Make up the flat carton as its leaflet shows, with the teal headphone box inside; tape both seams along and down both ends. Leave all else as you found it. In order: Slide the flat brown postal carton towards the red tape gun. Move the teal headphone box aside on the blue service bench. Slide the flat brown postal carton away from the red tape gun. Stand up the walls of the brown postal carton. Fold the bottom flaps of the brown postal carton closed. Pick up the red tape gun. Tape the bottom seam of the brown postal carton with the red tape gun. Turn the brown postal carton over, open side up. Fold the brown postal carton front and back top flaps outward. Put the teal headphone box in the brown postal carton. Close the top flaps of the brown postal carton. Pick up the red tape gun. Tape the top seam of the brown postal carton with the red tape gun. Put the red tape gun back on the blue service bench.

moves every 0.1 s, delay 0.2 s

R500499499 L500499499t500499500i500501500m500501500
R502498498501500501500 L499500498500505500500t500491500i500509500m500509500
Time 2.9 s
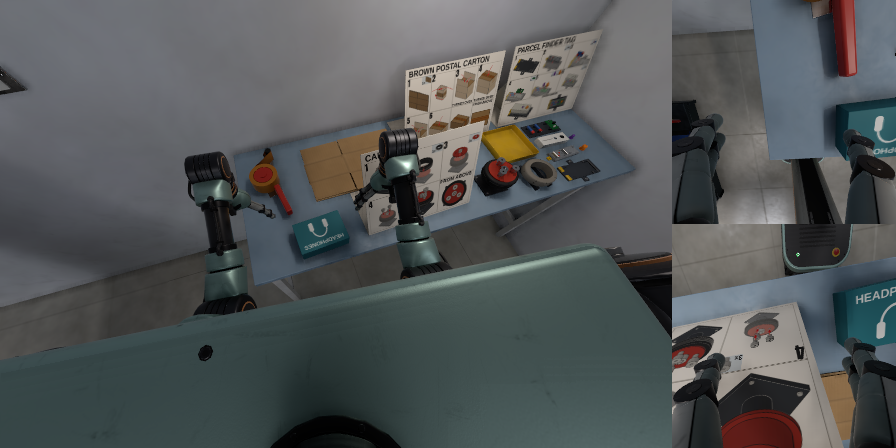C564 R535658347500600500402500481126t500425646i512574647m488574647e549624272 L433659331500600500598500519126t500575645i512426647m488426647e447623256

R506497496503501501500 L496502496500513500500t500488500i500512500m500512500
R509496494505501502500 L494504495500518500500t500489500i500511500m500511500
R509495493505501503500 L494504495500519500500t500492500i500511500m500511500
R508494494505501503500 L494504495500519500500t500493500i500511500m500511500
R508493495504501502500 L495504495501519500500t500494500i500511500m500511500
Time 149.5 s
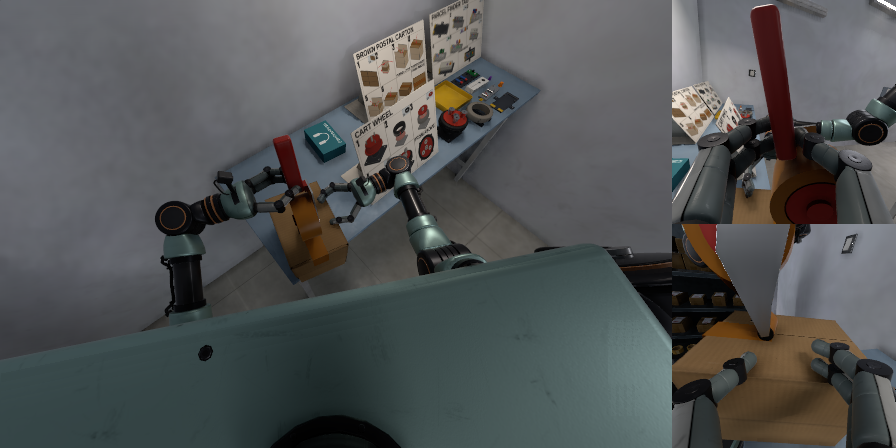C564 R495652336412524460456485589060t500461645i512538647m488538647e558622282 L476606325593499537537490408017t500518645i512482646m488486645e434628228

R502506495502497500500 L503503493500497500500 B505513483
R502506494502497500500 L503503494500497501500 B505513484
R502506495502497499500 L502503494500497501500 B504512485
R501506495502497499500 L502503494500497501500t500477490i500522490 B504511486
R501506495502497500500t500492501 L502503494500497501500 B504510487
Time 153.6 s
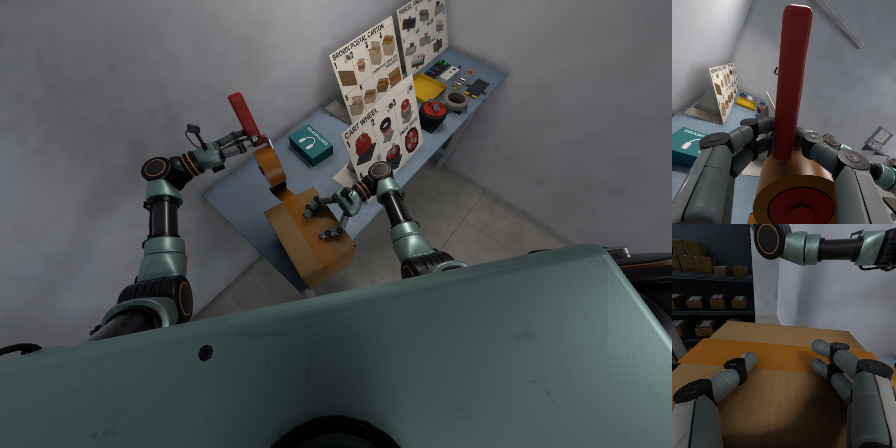C564 R486653324418524448444487582059t500461645i512538646m488537647e550623278 L444618372585498552546453424016t500517645i512484645m488483646e417616264

L498505502483500490500
Rm500502499 L499499500482500489500
Rm500502500 L499498499482500489500
Rt500498501 L499499499483500489500
L499499499483500489500
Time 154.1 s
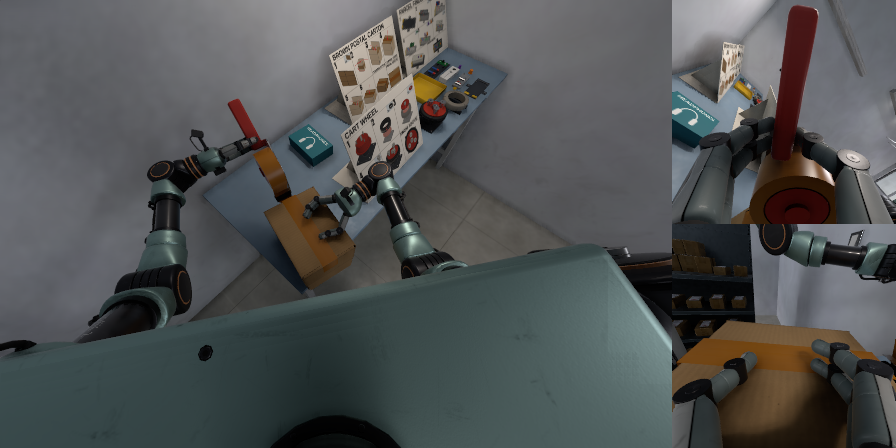C564 R486653324418524448444487582059t500461645i512538646m488538646e549623278 L442624375585498553535426442016t500517645i512484645m488482646e416613269

L500499500482501489500
L500499500482501488500t500483493i500514495m500517494
L500498500482500488500
Rt500497500 L500499499483500489500i500513495m500521492
L500499498489500493500
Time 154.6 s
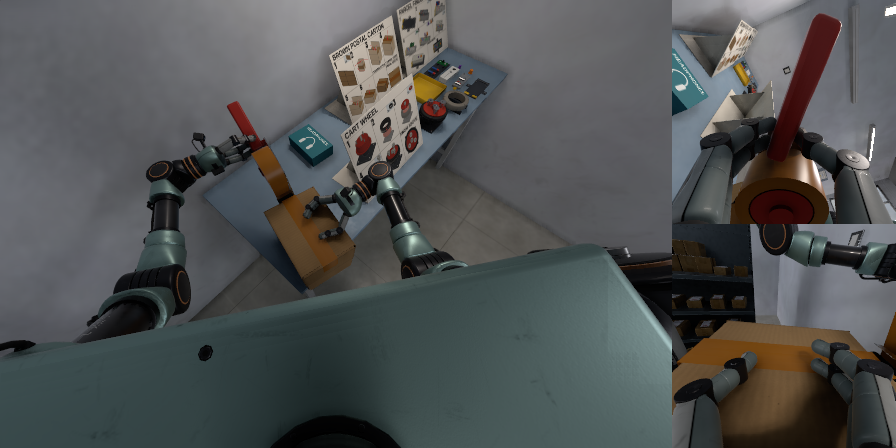C564 R486653324418524448444487582059t500461646i512538646m488538647e549623278 L441624374585498553518407468017t500516645i512485645m488478647e416613269

Rm500502500 Li500511495m500521492
hold
Rt500498501 Lt500482492i500512495m500523492
L502500499i500513495m500527490
Rm500503500 L502505499
L502510498497501498500
L502513498
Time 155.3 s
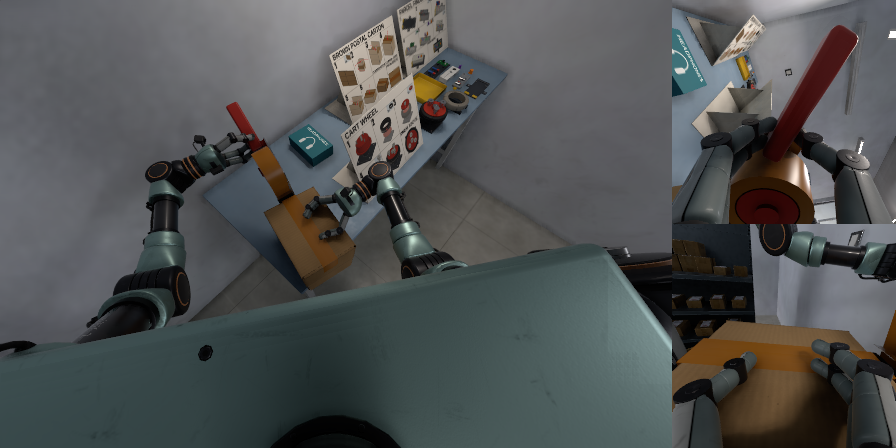C564 R486653324418524448444487582060t500461645i512538646m488538646e550623278 L441623374584498554512403478019t500516645i512485645m488475647e416613268

L502514499t500481491m500525491
L502515499
L502515498
L502512498
L502509498
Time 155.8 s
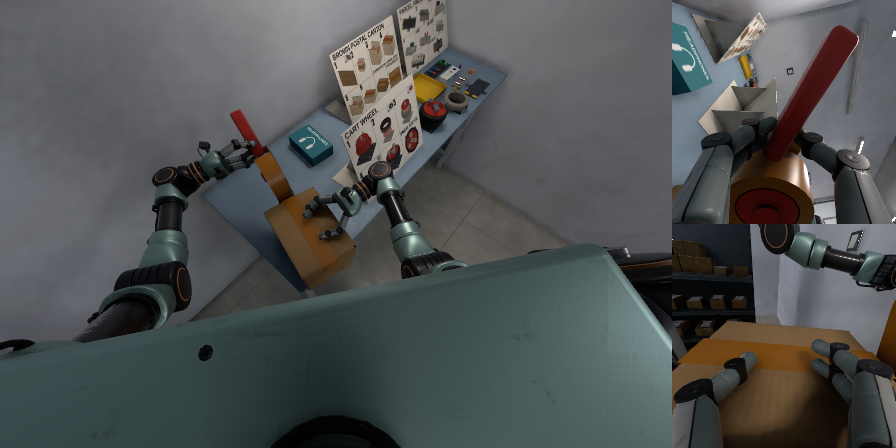C564 R486653323418524448444487582060t500461646i512538646m488539646e550623278 L441630374585498553512403478019t500516645i512485646m488475647e417612270

Rm500501501 L502505498
L503501497499500499500
L505495493504500503500
L509491488510500507500m500527490
Rt500498500m500501500 L511488484514501509500t500482492m500530488
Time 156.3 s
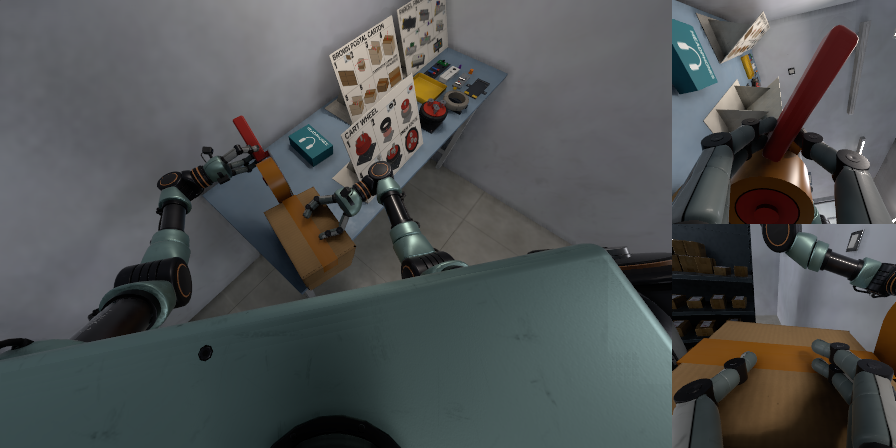C564 R486653323418524448444487582060t500461646i512538646m488539647e550623278 L441634374584498554512403478019t500516645i512485646m488475647e417611271

L511487483515501509500
Rt500497500 L510487483516500509500
L510489485515500509500
Rm500499500 L507494490509500506500i500512495m500527489
hold
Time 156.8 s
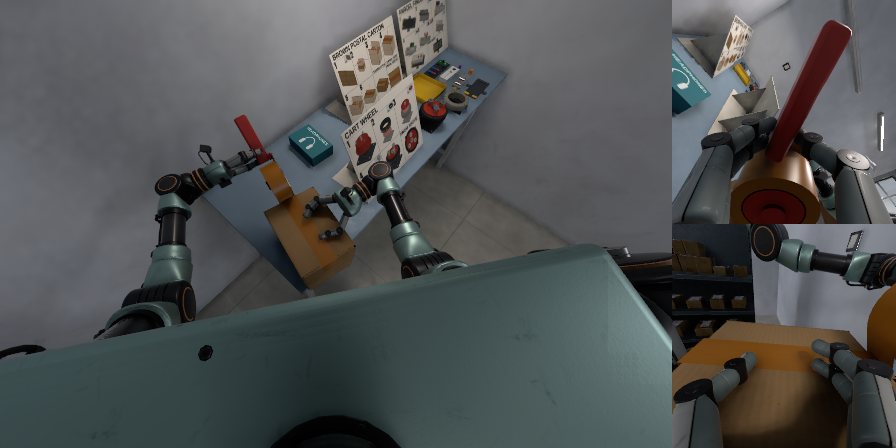C564 R486653324418524448444487582060t500461645i512538646m488539647e549623278 L445629367585498553527416454018t500516645i512485646m488477647e418618261

L501500499
hold
R502505501 L501499499500501499500
R504492511504501497500m500500499 L501497499505501503500
R504478524506502494500 L501493500511500507500
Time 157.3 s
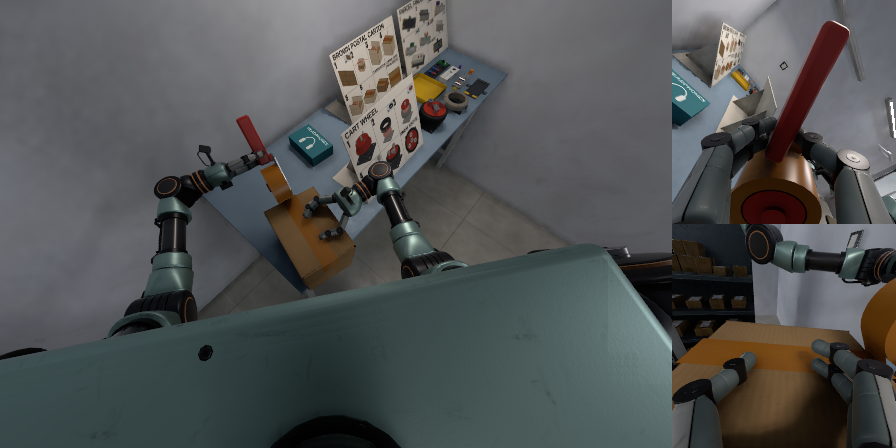C564 R486653324418524448444487582060t500461645i512538646m488538647e550623278 L447627365585499553532422446018t500516645i512485646m488477647e419619257

R499472537509503490500t500500501 L500486500515500509500
R494478544510504486500t500502500 L500478499515500509500
R490481547511504485500m500500501 L500467498513500509500
R490482548511505484500 L501458498512500508500
R490482548510505484500 L501451498510500506500
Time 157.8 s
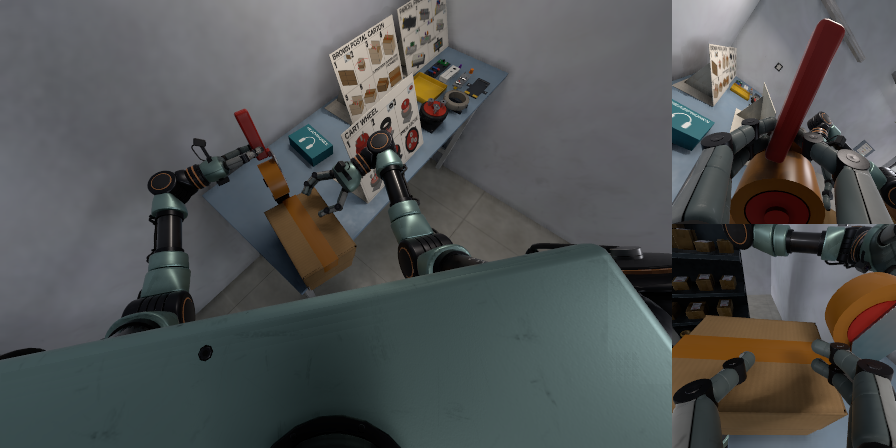C564 R485644340422544456446487583061t500459646i512538646m488538646e548619286 L447620364585499552542441431018t500516645i512485646m488478647e418619256

R490482548510505484500 L501452499508500504500t500483492m500525489
R490482549511505483500 L501467499505500502500
R491484545510505484500
R494488528507504490500 Lt500480492m500525490
R499496509 Lt500479491m500526489
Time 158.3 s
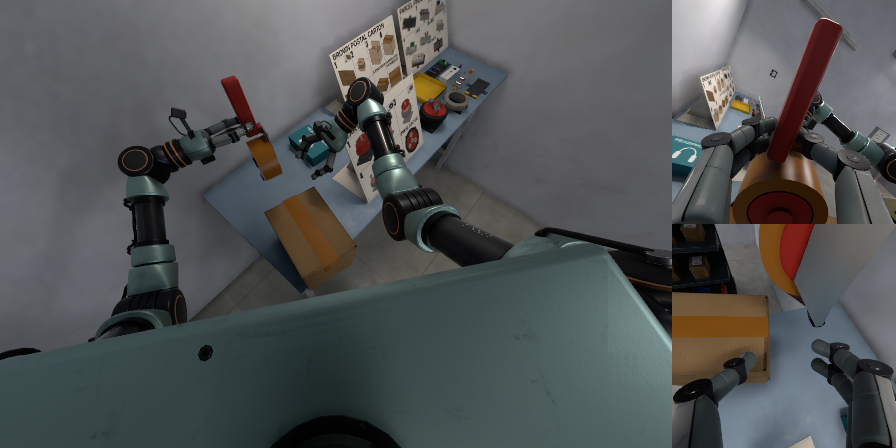C564 R480636367436572472449487585060t500460646i512538646m488538647e539603304 L447601364585499552547456423018t500517645i512486645m488479646e415617257

hold
hold
hold
R501499498 L501498499500500500500
R505496494499501501500 L489503496500498502500
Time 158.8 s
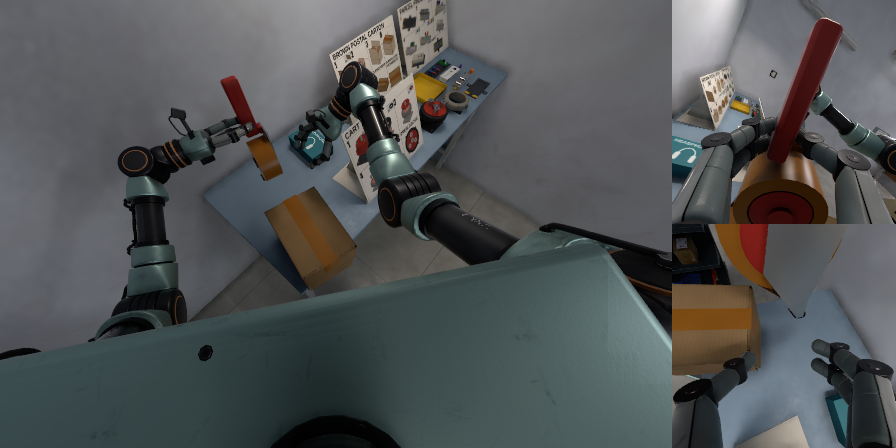C564 R479634372440577477450487586060t500460646i512538646m488538647e536597309 L447601364585499552546456423018t500517645i512486645m488479646e415618257

R514492486497503504500 L470511489500495504500
R520489479495504507500 L455518483500493506500
R522487476495505509500 L450519481499492507500
R522487476495505509500 L450519482499491507500
R523488478494505508500 L451520484500491507500
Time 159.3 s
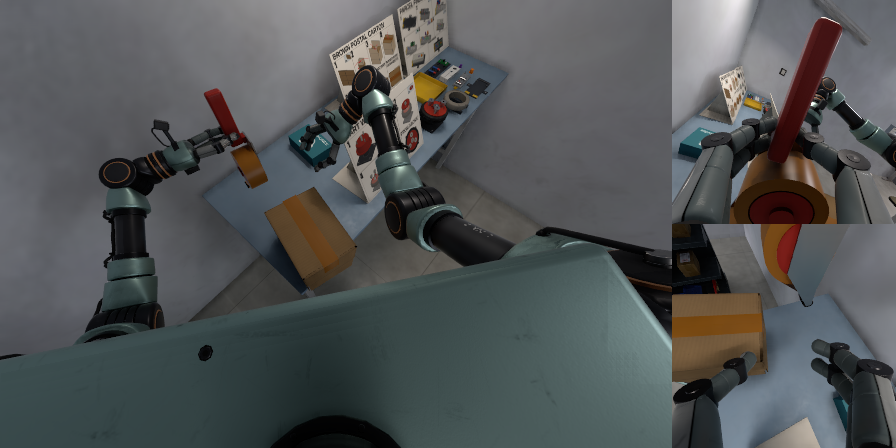C564 R485631366434571476455488588060t500460646i512538646m488538647e540603304 L434607360581504558555459427017t500517645i512486645m488480646e407617250

R523488479494505508500 L452520485500492507500
R523488479494505508500 L451520485499492508500
R523488478494504508500 L452520484499492508500
R523488478494504509500 L451520483499491507500
R523488478494505509500 L452519483500491507500i500510497
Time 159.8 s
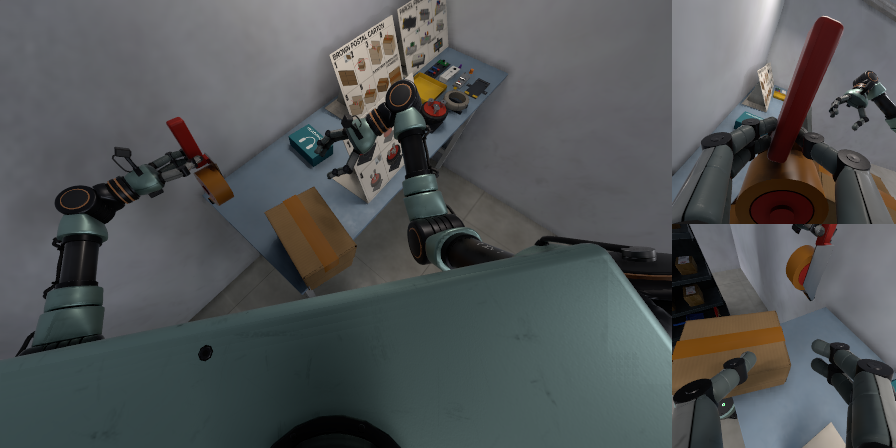C564 R496624356422559478466490593060t500460646i512538646m488538647e553614295 L407618353570515570570468437017t500517645i512486645m488480646e391610236

R523488478494505508500 L452519483500492507500
R522488478494505508500 L453519484499492507500
R523489478494505509500 L452520484499491507500
R523489478495505509500 L451520484499491508500
R522488479495504508500 L453519484499492508500
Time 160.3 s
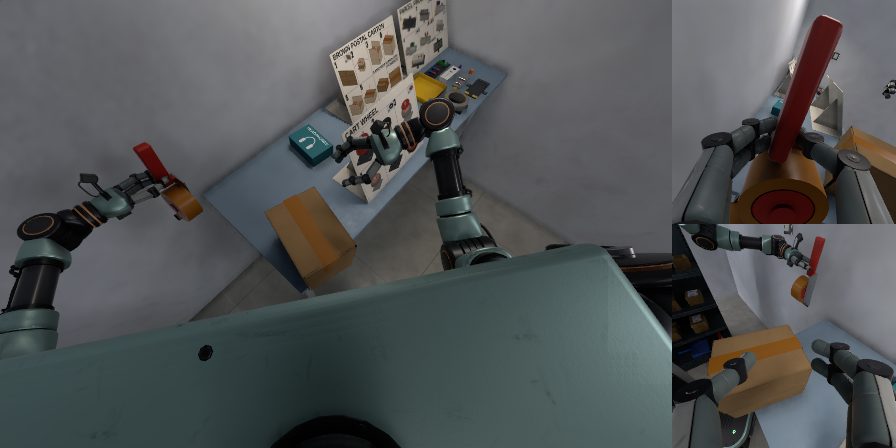C564 R507618345413545480476496597060t500460646i512538646m488538647e571619284 L380630345556524579583477449017t500517645i512486645m488480646e382602228

R518490483496503506500 L463514487500494506500t500480491m500524489
R510495491497502504500 L482506493500496503500
hold
hold
hold
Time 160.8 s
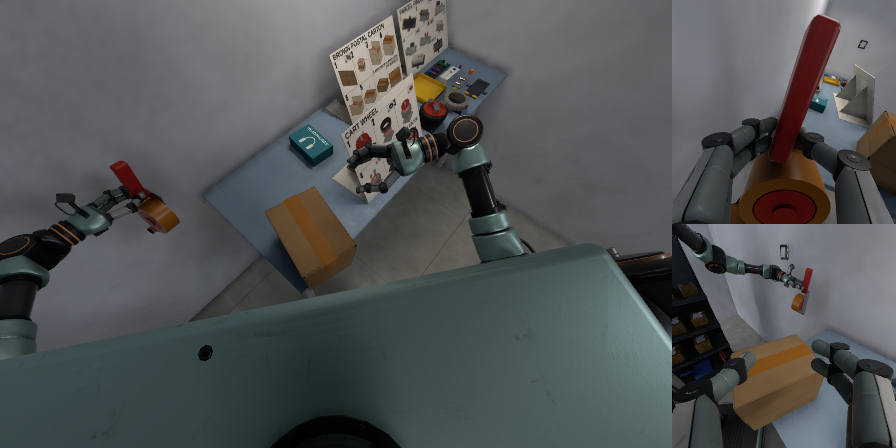C564 R514613337408534483482500598060t500460646i512538646m488538647e589618274 L362638340545529585589485458017t500517645i512486645m488480646e379599228

hold
L502497498
R503499498 L503496497
R504500498
hold
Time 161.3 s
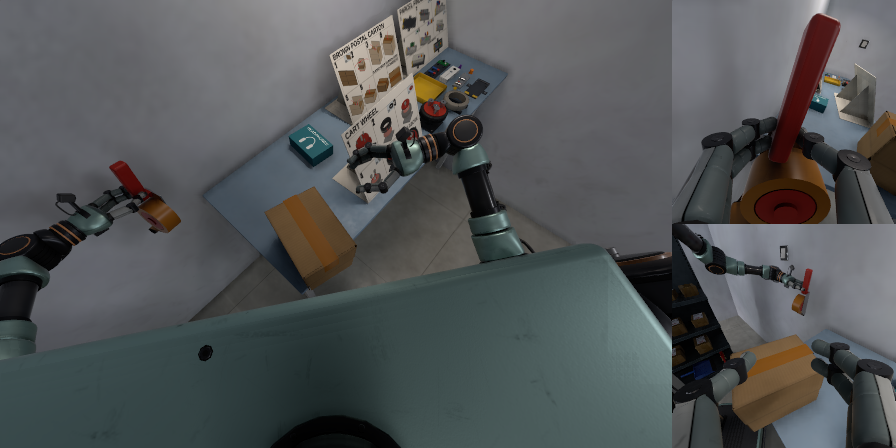C564 R514614337408534483482500598060t500460646i512538646m488538647e589618274 L362638340544529585590485458017t500517645i512486645m488481646e379599227

L502498499
hold
hold
B500495499
B500483497
B501468495
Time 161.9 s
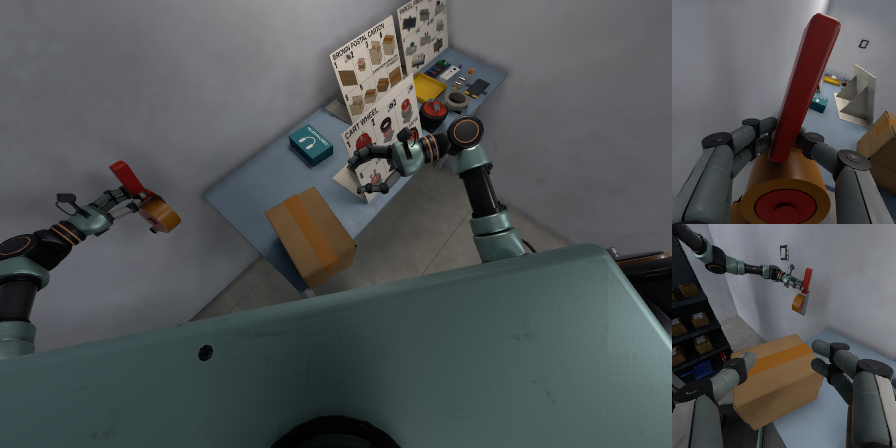C564 R515614337408534483482501598060t500460646i512538646m488538647e589618274 L362638340544529585590485458017t500517645i512486645m488481646e379598226

B501454493
B501445491
B501441491
Li500509497 B502442491
L497499497 B501447491
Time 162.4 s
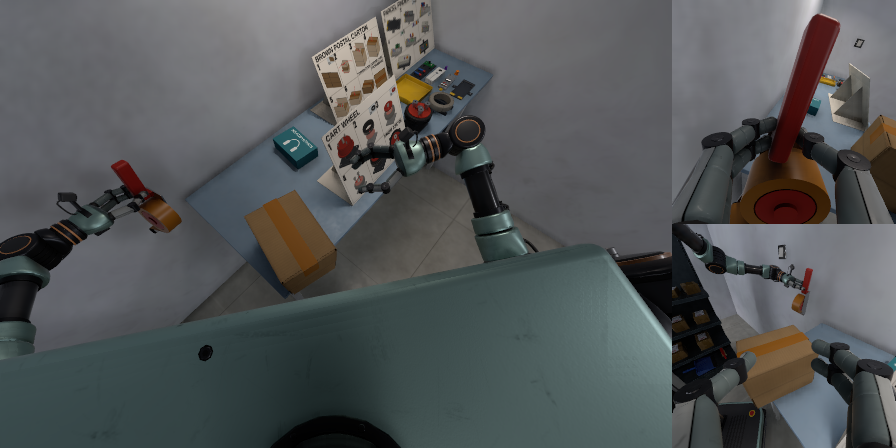C564 R516614338408534483482500598060t500460646i512538646m488538647e592617274 L364638340545529585589485458017t500517645i512486645m488481646e380598226

B501457493
B501469495
B501485497
B505494498
B516495497
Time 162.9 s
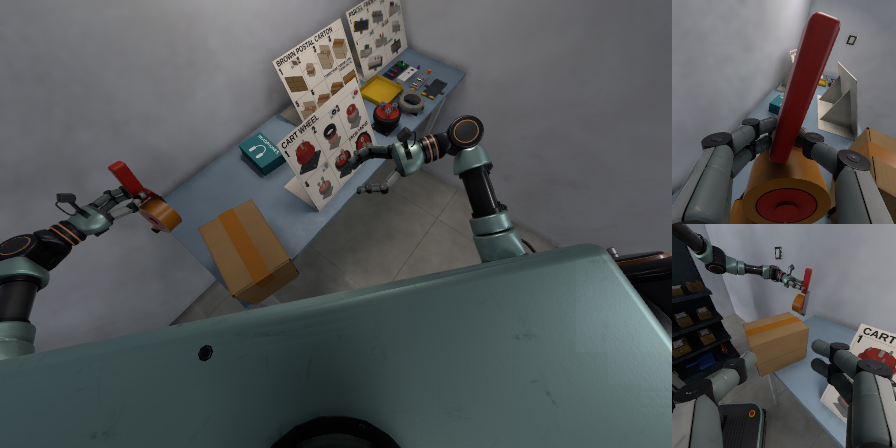C564 R514614337407533483482500598060t500460646i512538646m488538647e587618273 L362637340544529585590485458017t500517645i512486645m488481646e377598226

B531489495
R502502505500500500500 B544483492
R506503508 B553479490
B555478489
B551478490
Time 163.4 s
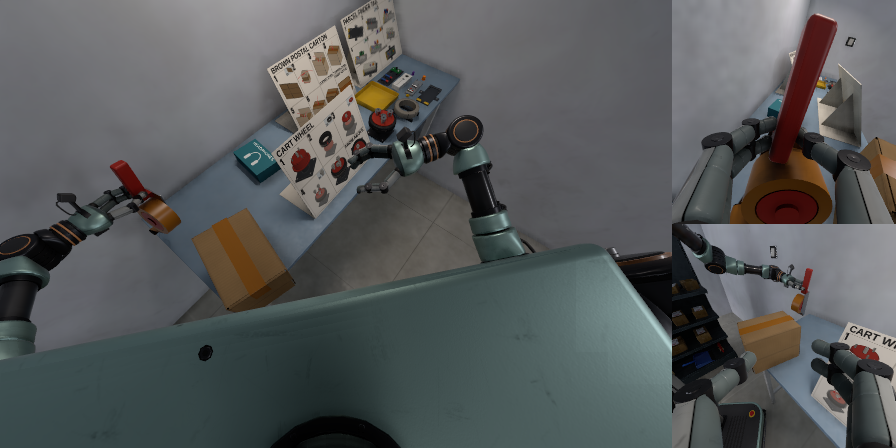C564 R515613339408535483482499598060t500460646i512538646m488538647e591618278 L363638341545528585590485458017t500517645i512485646m488481645e381599230

B544481491
B533487494
B518494497
hold
hold
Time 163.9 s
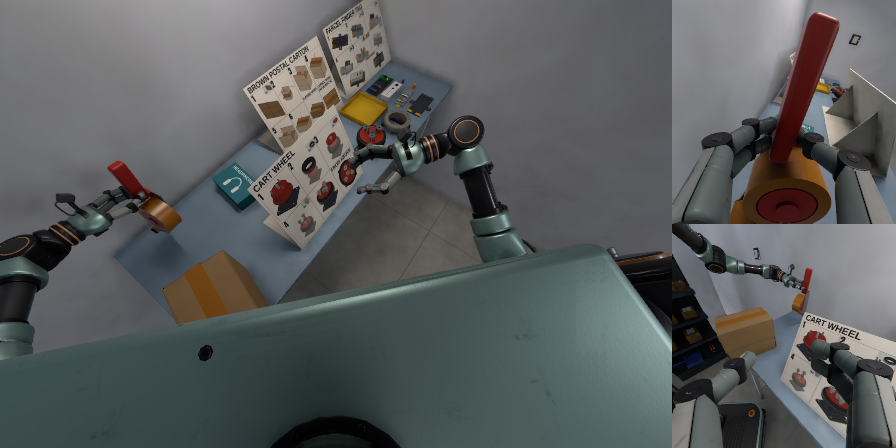C564 R514614336408534483482500598060t500460646i512538646m488538647e589617271 L362637339544529585590485458017t500517645i512485646m488481645e378598223

hold
hold
hold
hold
hold
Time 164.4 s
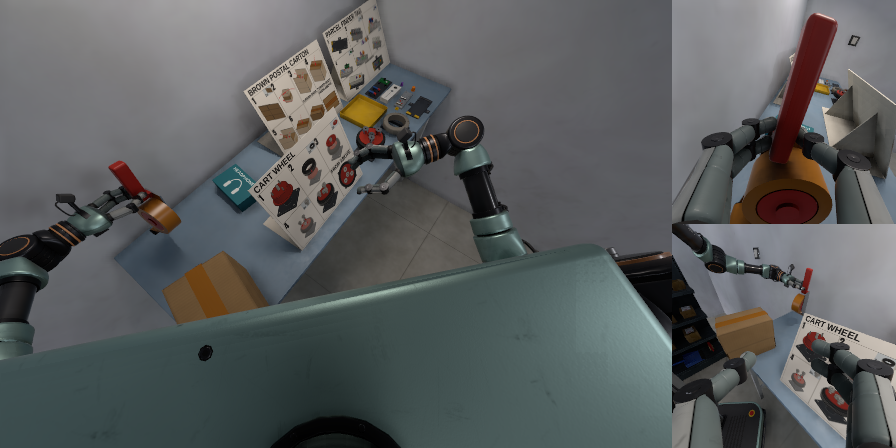C564 R515613337408534483482500598060t500460646i512538646m488538647e590618275 L362637340544529585590485458017t500517645i512485646m488481645e379598227

hold
hold
hold
L491503495501503503500
L481509492503505507500
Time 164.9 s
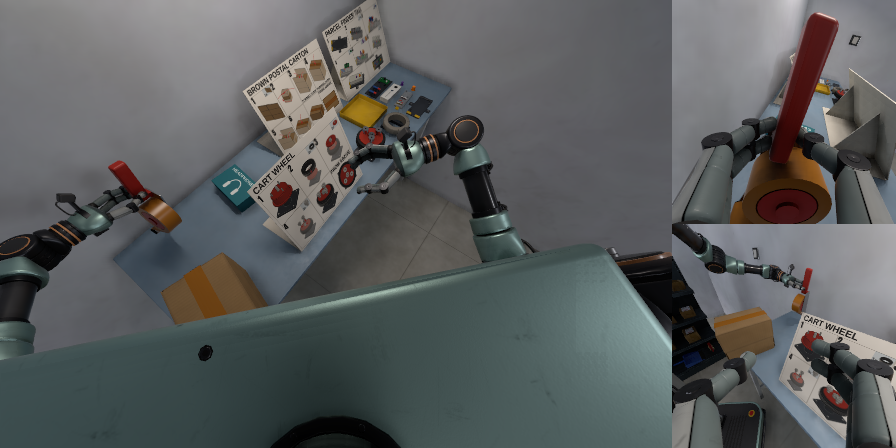C564 R515614337408534483482500598060t500460646i512538646m488538647e589618274 L362637340544529585590485458017t500517645i512485646m488481645e379598226

L475510491503504510500
L477509491503501511500
L486514493502500507500
L497520496500501504500
L510519499497504506500
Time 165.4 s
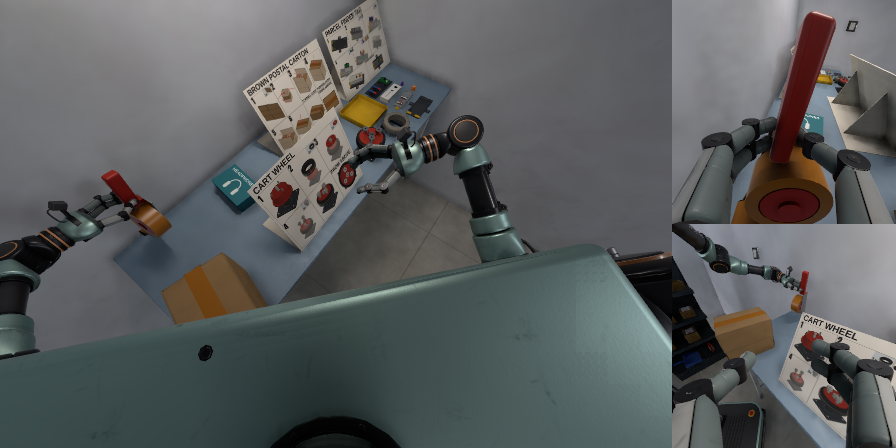C564 R515614337408534483482500598060t500460646i512538646m488538647e589618273 L353642336545531584588498453017t500517645i512485646m488482645e379598232

L518515501495508511500
L521514499493511513500
L520514498493512514500
L519514496493512514500
L518515496494512514500
